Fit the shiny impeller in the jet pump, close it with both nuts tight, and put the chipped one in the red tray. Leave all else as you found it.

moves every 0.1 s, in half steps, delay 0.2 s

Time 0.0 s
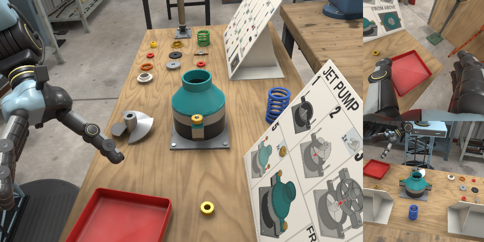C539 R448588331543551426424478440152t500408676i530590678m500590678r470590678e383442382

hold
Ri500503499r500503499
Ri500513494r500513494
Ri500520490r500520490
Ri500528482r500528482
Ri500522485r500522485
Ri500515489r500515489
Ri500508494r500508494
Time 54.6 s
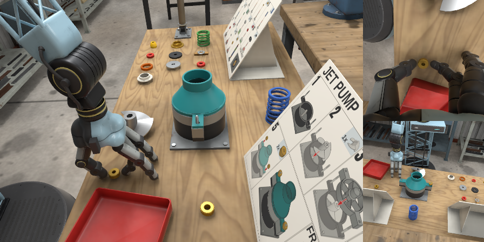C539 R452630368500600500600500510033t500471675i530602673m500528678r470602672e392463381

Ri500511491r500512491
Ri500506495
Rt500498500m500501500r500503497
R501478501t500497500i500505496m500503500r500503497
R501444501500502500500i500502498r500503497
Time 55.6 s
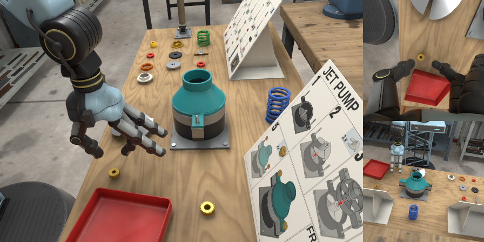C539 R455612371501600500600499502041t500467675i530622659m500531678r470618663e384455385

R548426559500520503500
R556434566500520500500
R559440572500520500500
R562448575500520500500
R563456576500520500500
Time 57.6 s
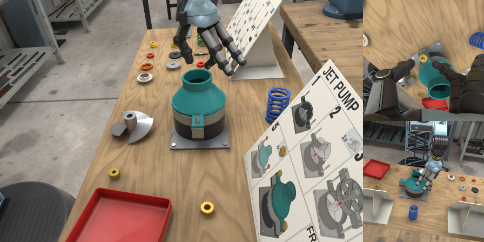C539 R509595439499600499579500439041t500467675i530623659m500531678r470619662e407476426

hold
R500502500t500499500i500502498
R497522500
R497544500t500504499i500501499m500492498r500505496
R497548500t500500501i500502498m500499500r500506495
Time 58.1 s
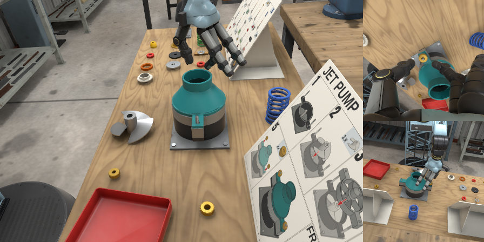C539 R509596439500600500579500439042t500467675i530623659m500531678r470619662e407476426

R499538499t500502500m500497500
R499520499t500509498i500499500m500488497r500500499
Rt500501500i500503497m500499500r500501499
Ri500505496m500503501
Rt500498501i500506495m500504502r500503498
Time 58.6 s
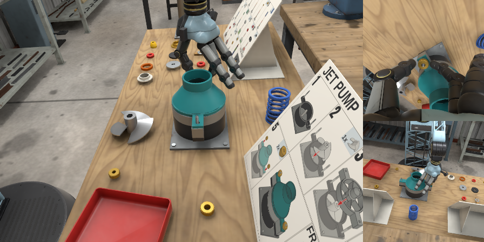C539 R509605438500600500579500439029t500471675i530619662m500523676r470622659e409479427

R500500500t500503501m500502501
Rm500501501
Rt500504500m500501500
Rt500505500
Rt500502500m500499500
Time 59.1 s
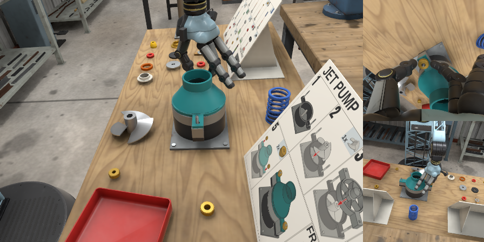C539 R509605438500600500579500439032t500472676i530624657m500528678r470624658e409479427

Rt500507498i500499501m500487496r500499500
Rt500517493i500496504m500470489r500497503
Rt500528487i500492507m500458478r500494505
Rt500524489i500491507m500465483r500493505
R500498500500494500500t500525489i500492506m500465483r500492506
R500498500500460500500t500524490i500492506r500492506
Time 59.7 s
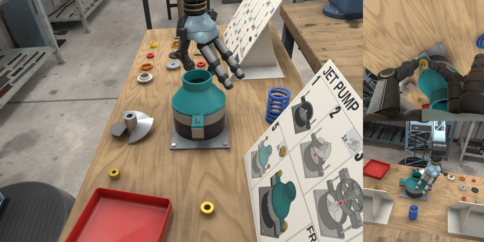C539 R509605439500600500579500439020t500477675i530619662m500521676r470618663e409479427

R499498499500424500500i500492505r500492505
R499498499500406500500t500526489i500492505m500463482
R500498500501402501500
R501498499501402501500t500522491i500493504m500468485r500494503
R501498499503404500500t500520492i500493504m500471487r500493504e507504452
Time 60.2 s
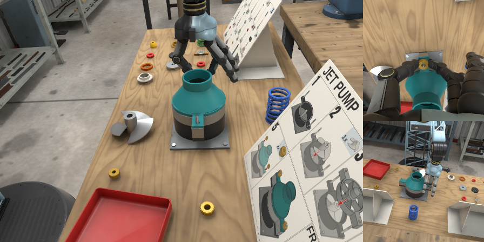C539 R509605439500600499600500490020t500478675i530607670m500521676r470606671e410479422

R501498499501404499500t500517494i500493504m500477491r500493504
R501500499500404500500t500515494m500479492r500494503
R503500500500416500500t500510497i500499501m500486496r500498501
R503500500500450500500t500503499i500502499m500496499r500502499
R503500500500494500500t500500499m500500499r500504498
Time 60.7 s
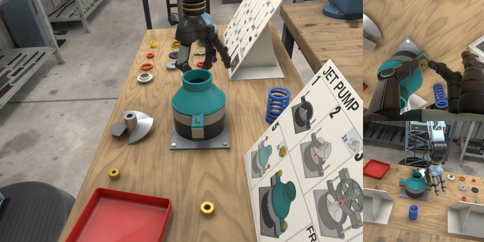C539 R509605438500600499570500572021t500477675i530599675m500521677r470598675e411480411

R501500501500544500500t500500499m500500499
R501502501500582500500t500500499i500501499m500501499
R500500500500596500500
R499500501500598500500
R500500500500598500500t500501500
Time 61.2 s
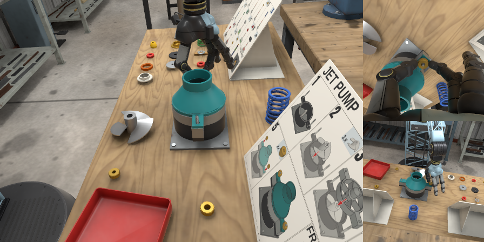C539 R509605438500600500586500551025t500474675i530601674m500522676r470601674e411480412

R500500500500596500500t500501500
R500500500500596500500
R500498500500596500500
R500498500500578500500t500508498i500521486m500489498r500521486
R500498500499542499500t500520493i500515490m500472489r500515490
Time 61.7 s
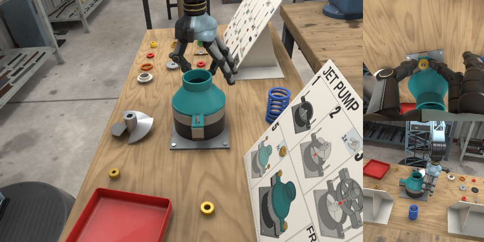C539 R509605438500600500593500464025t500474675i530601673m500523676r470601674e410479422

R500500500499496499500t500529487i500504497m500458478r500504497
R499500499500446500500t500525489m500463481r500497502
R499500499500414500500t500522491i500492505m500467485r500497502e507502457
R500498497500404500500t500519492i500492505m500471487r500501499
R500498497500402500500t500517494i500492505m500474490r500501499
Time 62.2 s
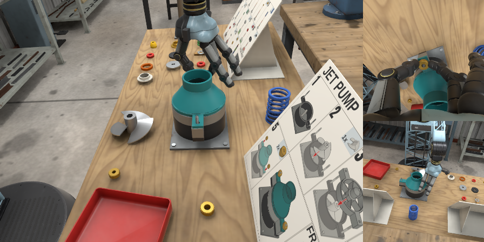C539 R509605439500600500592500462019t500478675i530610668m500521676r470608670e409479425

R500500497501402501500t500516494i500492505m500476490
R501500499501402501500t500515495i500491504m500478492
R501500499500402500500t500514495m500480492r500504497
R501500499500402500500t500512496i500496502m500482494r500506496
R504500498500426500500t500506498i500501500m500491497r500503499
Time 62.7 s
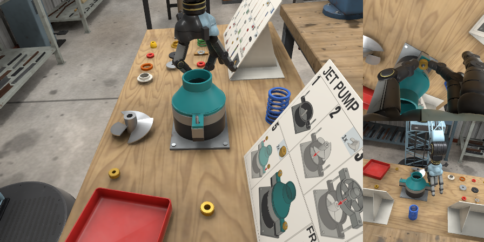C539 R509605439500600500587500549020t500477675i530598675m500520676r470603673e411480414

R504502498500464500500t500501500i500504499m500499500r500501500
R503502500500514500500t500500499m500501500
R503502500500562500500i500502499
R503502500500588500500t500500499
R500500500500596500500t500499500i500503498m500501500r500504498
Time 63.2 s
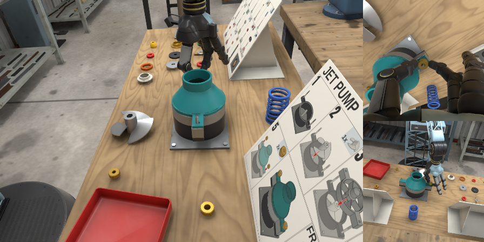C539 R509605438500600500569500573024t500475675i530600674m500522677r470603673e412481409

R499500501500596500500
R500500500500596500500
R500500500499596499500
R500498500499596499500m500499500
R500498500500594500500t500499501i500521485m500501501r500510493
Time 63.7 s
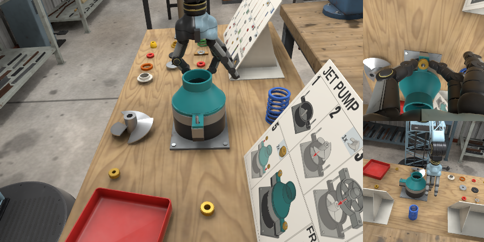C539 R509605438500600500600500492026t500474675i530603672m500523677r470606672e410479419

R501498499500566500500t500501500i500522485m500498500r500518486
R500500500t500512496i500514491m500483494r500512490
R499500501500474500500t500522492i500496503m500468486r500503497
R500500500500430500500t500523491i500492506m500466484r500492506
R499498499500408500500t500519492i500492506m500469486
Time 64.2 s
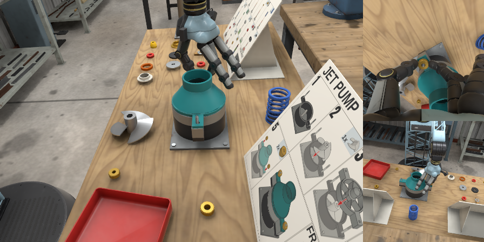C539 R509605439500600500581500442022t500476675i530622659m500521677r470619661e409479426

R499498499500402500500t500518494i500492505m500473489r500492505
R500498500500402500500t500514495i500492505m500478491r500492505
R500498500501404501500t500513495i500492505m500480492r500492505
R501500499501404501500t500512496i500492505m500483493r500492505
R501500499500404500500t500511496i500492505m500484494r500492505e507506455
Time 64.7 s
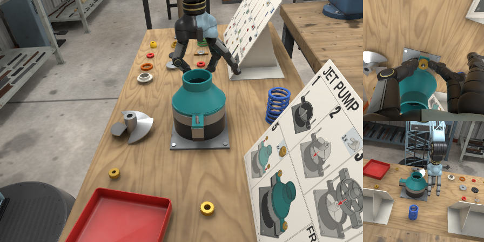C539 R509605439500600500597500523021t500476675i530608669m500520677r470608669e410479418

R500500500500410500500t500508497i500495503m500488496r500495503
R503500500500442500500t500503499i500501499m500496499r500501499
R503500500500476500500t500500499i500505497m500501500r500505497
Rt500500499
Rt500500499m500501500
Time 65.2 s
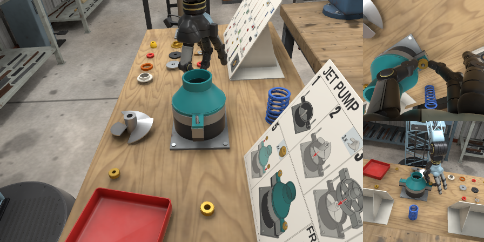C539 R509605439500600499558501581022t500475675i530602673m500520677r470601673e412481408

Rt500499500m500501500
hold
R500500500500508500500t500501500
R500500500500540500500t500501500
R500500500500576500500
R499500501500594500500
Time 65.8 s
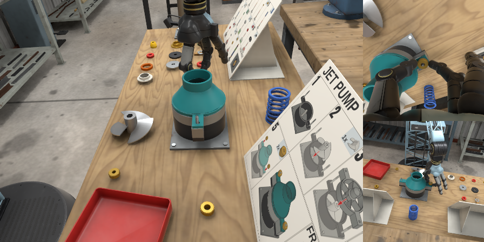C539 R509605438500600499559501580026t500473675i530606671m500522677r470605671e412481408

R499500501500598500500
R500500500500596500500
R500500500500596500500
R499500499500596500500
R499498499499596499500
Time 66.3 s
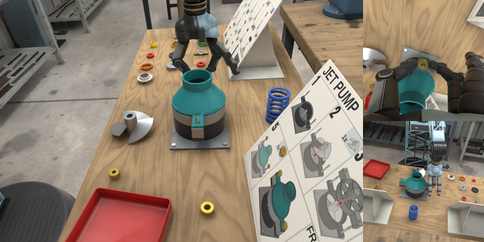C539 R509605439500600500599500512026t500473675i530606671m500523677r470605671e411479417

R500498500499584499500t500501501i500519486m500501501r500520486
R501498501500550500500t500500501m500499500
R501500499500506500500t500510497i500512492m500484494r500512491
R500500497500456500500t500520492i500495504m500469486r500496503
R500500500500418500500t500522491i500492506m500468485
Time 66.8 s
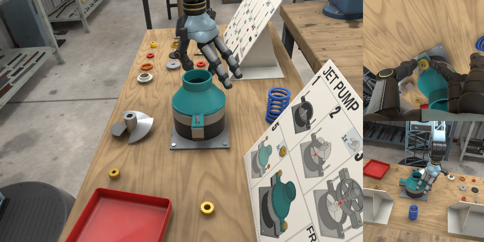C539 R509605439500600500580500440027t500474676i530619662m500524678r470619662e409479426

R500498500500404500500t500518493i500492506m500472488r500492506
R500498500500402500500t500516494i500492506m500476490r500492506
R500498500500404500500t500515495i500492505m500478492r500492505
R501498499501404501500t500514495i500492505m500480492r500492505
R501498499501404501500t500513496i500492505m500481493r500492505
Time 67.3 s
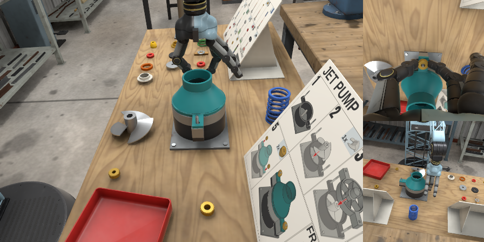C539 R509605439500600500600500503020t500476675i530613666m500519676r470613666e410479419

R501500499500404500500t500512496i500492505m500482493r500492505
R501500499501422499500t500507498i500497502m500491497r500497502
R501500499500456500500t500501500i500503498m500499500r500503498
R501500499500504500500t500500499m500501500r500506496
R503500500500554500500t500499500
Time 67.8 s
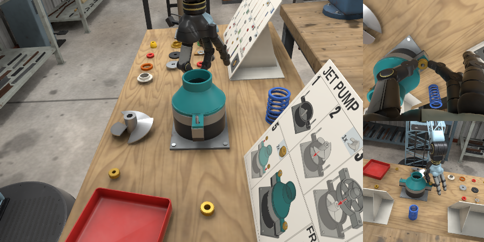C539 R509605439500600500563500577021t500475675i530601674m500519677r470602673e412480409

R501500499500586500500m500500499e498498526
R500502500500598500500t500499500i500501499m500500499
R499500501500598500500
R499500501500596500500
R500500500500596500500t500500499
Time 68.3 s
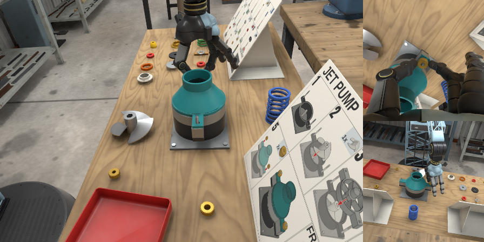C539 R509605438500600500592500540025t500473676i530606671m500521677r470608669e411480414

R500500500500596500500
R500498500500596500500t500499500i500507496m500503501r500507495
R500498500500572500500t500503501i500518487r500517488
R499498499500536500500
R499500499500484500500
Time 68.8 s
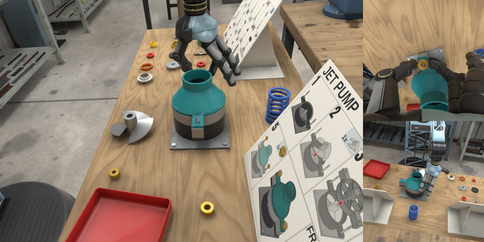C539 R509605438500600500588500452027t500473675i530608669m500522677r470609669e410479424

R500500500500436500500t500505498i500502498m500490497r500501499
R501500499500410500500t500515494i500496503m500475491r500497502
R500500500500404500500t500523490i500493506m500465484r500493505
R499498499500404500500t500519492i500492506m500472488r500492507
R500498497500404500500t500517494i500492506m500475490r500494505
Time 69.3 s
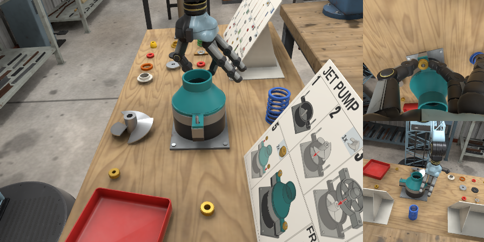C539 R509605439500600500597500474022t500476675i530622659m500521677r470621660e410479422

R500498497500404500500t500515495i500492506m500478492r500496503
R501498499500404500500t500514495i500492505m500480493
R501500499500406500500t500511496m500484494
R503500497500434500500t500505499i500500499m500493498r500501500
Rt500500499i500506496m500500499r500502499
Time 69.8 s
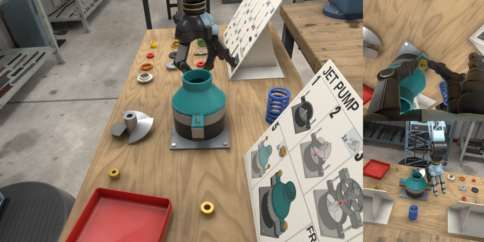C539 R509605439500600500580500560021t500476675i530611668m500519677r470610669e411480412

R501500499500526500500t500499500m500501500
R501500499500570500500
R501500501500592500500t500499500
R500500500500598500500m500500499
R500500500500598500500e497496530
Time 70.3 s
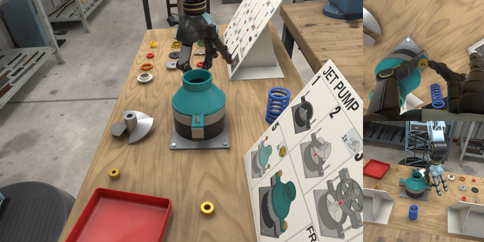C539 R509605438500600500576500565024t500474675i530613666m500522677r470611668e411480411

R500500500500596500500
R500500500500596500500
R500500500500596500500
R500498500500590500500
R500498500500556500500t500501500m500500501
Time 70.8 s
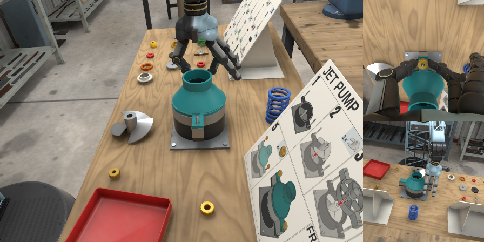C539 R509605438500600500598500479026t500473676i530613666m500522676r470611668e410479420

hold
R499500499499502499500
Rm500499500
R500500500
Ri500511491m500502501r500513489
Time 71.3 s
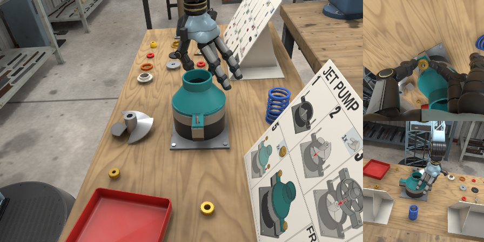C539 R509605438500600500580500440026t500474676i530613666m500523677r470611668e409479426

R500498500500500500500t500503499m500497499
R499496501500496500500t500511497i500504497m500484495r500507494
R500498500500462500500t500519493i500494505m500472488r500494504
R500500500500426500500t500519493m500471487r500492506
R499498499501408501500t500517494i500492506m500474489r500492506
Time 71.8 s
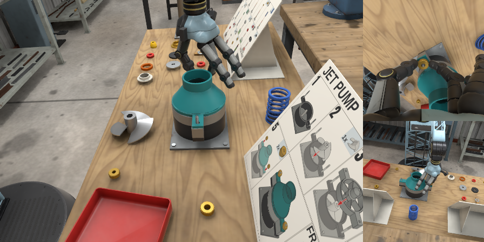C539 R509605438500600500581500441023t500475675i530622659m500522677r470622659e409479426

R499498499501404501500t500515495i500492506m500478491r500492505
R500498500500402500500t500513496i500492505m500480493r500492505
R500498500500402500500t500512496i500492505m500482493r500492505
R500500500500404500500t500510497i500492505m500485495r500492505
R501500499500406500500t500509497i500492505m500486495r500492504
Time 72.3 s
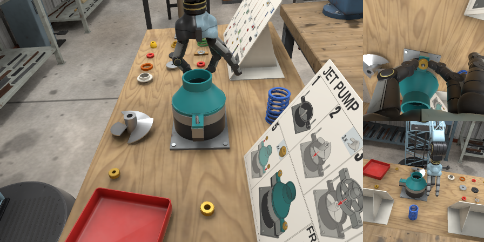C539 R509605439500600500598500518021t500476675i530610668m500520677r470610668e411479417

R501500499500416500500t500506498i500496502m500492497r500496502
R501500499501448501500t500502499i500502498m500498499r500503498
R501500499501494501500t500500499i500506497m500501500r500506497
R503500500500546500500t500499500
R501500501500582500500
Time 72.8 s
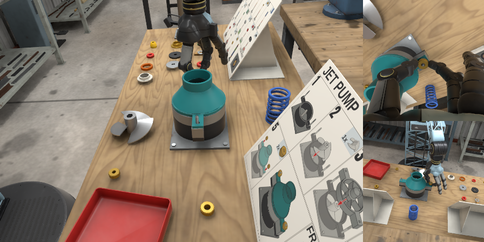C539 R509605438500600500559500581022t500475676i530602673m500521677r470602672e412480408

R499500501500596500500t500499500m500501500
R499500501500598500500t500499500i500499500
R500500500499596499500i500500499
R500500500499596499500i500500499
R500500500500596500500
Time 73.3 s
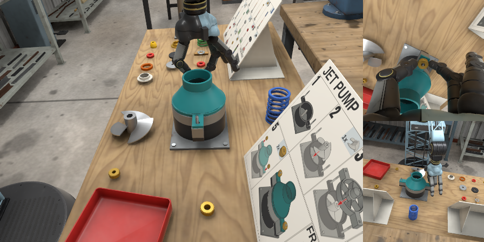C539 R509605438500600500597500526026t500473676i530607671m500523678r470606670e411479416

R500500500500596500500t500501500e497500530
R499500499500578500500t500503500i500518487m500499500r500518487
R499498499500544500500t500502499i500517488m500497499
R500498500500496500500t500508498i500509493m500487496r500510493
R500500500500446500500t500514495i500495504m500476491r500494504
